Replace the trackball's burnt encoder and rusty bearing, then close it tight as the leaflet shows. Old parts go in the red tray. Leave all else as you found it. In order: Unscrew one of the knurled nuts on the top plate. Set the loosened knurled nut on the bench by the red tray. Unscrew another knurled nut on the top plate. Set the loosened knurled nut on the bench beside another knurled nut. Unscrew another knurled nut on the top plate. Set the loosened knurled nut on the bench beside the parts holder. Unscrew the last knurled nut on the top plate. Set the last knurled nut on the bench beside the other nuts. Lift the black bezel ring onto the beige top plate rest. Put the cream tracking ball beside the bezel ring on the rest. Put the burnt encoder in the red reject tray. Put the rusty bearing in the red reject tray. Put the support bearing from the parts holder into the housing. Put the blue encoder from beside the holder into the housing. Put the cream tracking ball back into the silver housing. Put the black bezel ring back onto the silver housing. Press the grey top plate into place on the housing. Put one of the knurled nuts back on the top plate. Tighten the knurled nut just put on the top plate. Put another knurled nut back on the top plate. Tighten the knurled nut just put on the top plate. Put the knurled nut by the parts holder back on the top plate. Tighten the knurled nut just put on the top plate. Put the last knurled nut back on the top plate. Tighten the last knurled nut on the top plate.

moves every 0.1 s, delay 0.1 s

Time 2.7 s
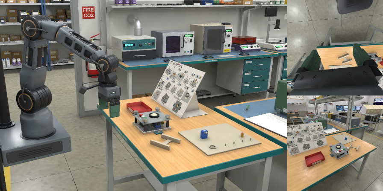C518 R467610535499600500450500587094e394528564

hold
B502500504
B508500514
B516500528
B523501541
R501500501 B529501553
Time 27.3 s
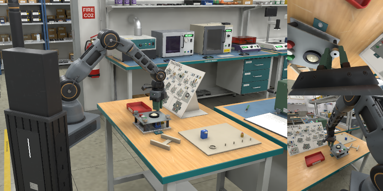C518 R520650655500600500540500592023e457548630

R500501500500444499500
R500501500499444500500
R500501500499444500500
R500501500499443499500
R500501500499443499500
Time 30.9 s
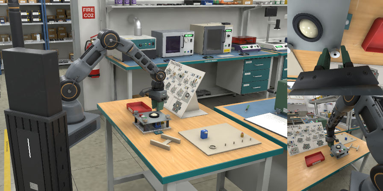C518 R520650655500600500444500583032e457548631

R500499500500556500500
R500500500500556500500
R500500500500556500500
R500500500501556500500
R500500500501556500500
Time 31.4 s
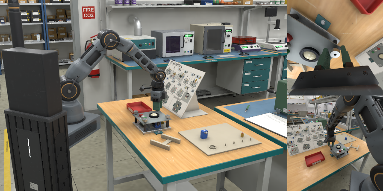C518 R520650655500600500544500590032e457548631

R500500500500556501500
R500500500500557501500
R500500500500557500500
R500500500500556500500
R500500500500556500500
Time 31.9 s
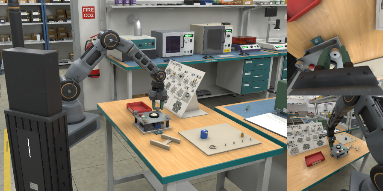C518 R520650655500600500600500506032e457548631

R500500500500557500500
R500500500500552499483
R500500500500533499500
R500500500501511500500
hold
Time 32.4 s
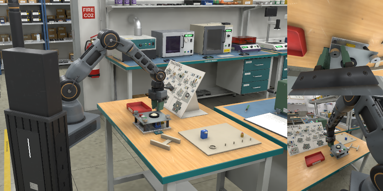C518 R520650655500600500573500432032e457548631

R500500500500500500500
hold
R500500500500496500500
R500500500499476500500
R500499500499455500500
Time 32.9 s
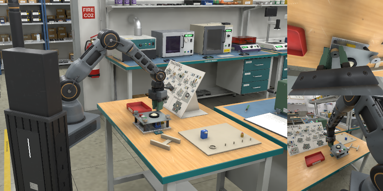C518 R520650655500600500577500436023e457548630

R500499500500446500500
R500499500500443500500
R500499500499443499500
R500499500500443499500
R500499500500443500500
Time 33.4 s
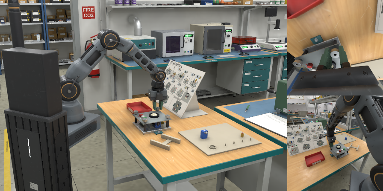C518 R520650655500600500595500532023e457548630

R500498500500443500500
R500498500500443499500
R500498500500443499500
R500498500500444500500
R500498500500443499500
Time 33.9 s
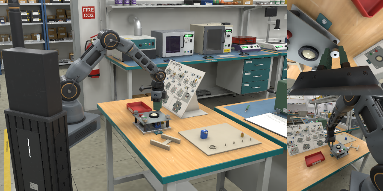C518 R520650655500600500528500596023e457548630

R500498500500444499500
R500498500499443500500
R500497500499443500500
R500497500500442499500
R500497500500443499500
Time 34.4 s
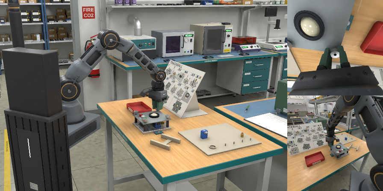C518 R520650655499600500422500563023e457548630

R500497500499443499500
R500497500499442499500
R500497500500443499500
R500496500500443499500
R500496500500443499500
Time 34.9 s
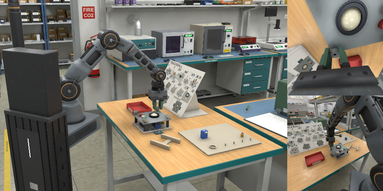C518 R520650655500600500407500462023e457548630

R500496500500443499500
R500496500500447499500
R500496500500467499500
hold
hold
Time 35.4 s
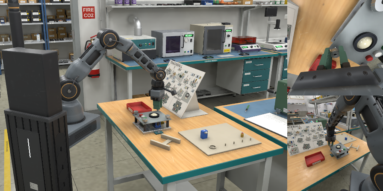C518 R520648655501600500466501406023e456547630

hold
R497490500500504501500
R494481501500511501500
R485486503500527500500
R476499504500543500500
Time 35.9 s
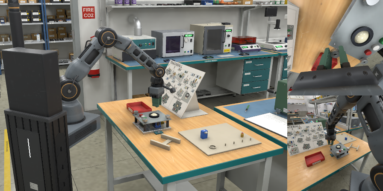C518 R518643655500600500454500411023e454545630

R472507505500551500500
R472509505500552501500
R473510505500552501500
R473510505500551500500
R472510505501552500500
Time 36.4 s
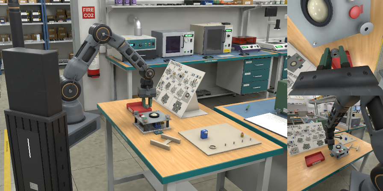C518 R503648657500600500401500486023e447541630

R472510505501552500500
R472510504500552501500
R472511504500553501500
R473512505501552500500
R474515505501548500500
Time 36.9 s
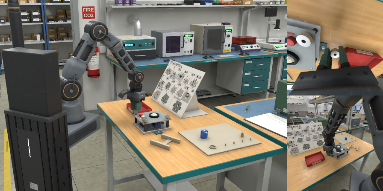C518 R488653660500600500433500574023e442538632

R480518503500537501500
R487520502500525501500
R493521501500514500500
R497520501500506500515
R499512500
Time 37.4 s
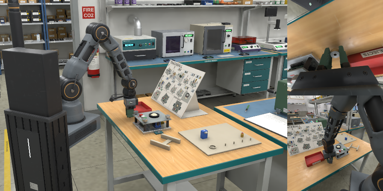C518 R480664661500600499478501598023e443541636

R500503500
hold
hold
hold
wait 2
R500488500
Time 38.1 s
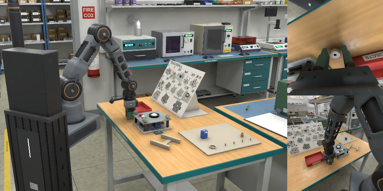C518 R480666661500600500479500598038e445542638

R501475499500502500500
R502464495500507500500
R504460489500515500500
R509463480500529500500
R513469473500542500497
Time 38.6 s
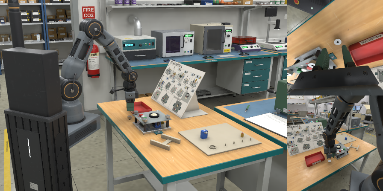C518 R481650658500600500496500600038e436535630

R515479468500548500500
R515487466500551500500
R516493466500552500500
R516496466500552500500
R516498465500552500500
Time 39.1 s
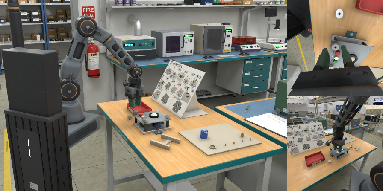C518 R489641640500600500578500563035e432532621

R516498465500552500500
R515497466500552500500
R515497466499552500500
R516500465499552500500
R515504467500549500500
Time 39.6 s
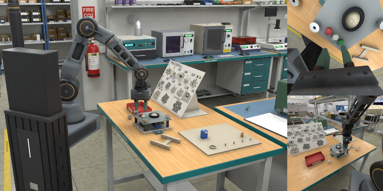C518 R498639622500600500595500470035e435532615

R511512477500535500500
R506518487500520500500
R502514495499508500500
hold
hold
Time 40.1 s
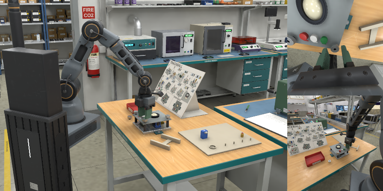C518 R502645613500600500572500431035e442535612

hold
R500509501
R500516501500500500480
R501512501
hold
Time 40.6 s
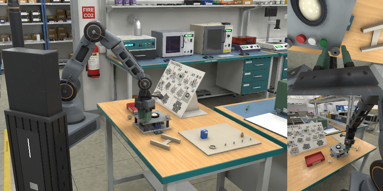C518 R502649613500600500572500431035e444536612

R500500500
hold
hold
hold
hold
R500500500500496500500
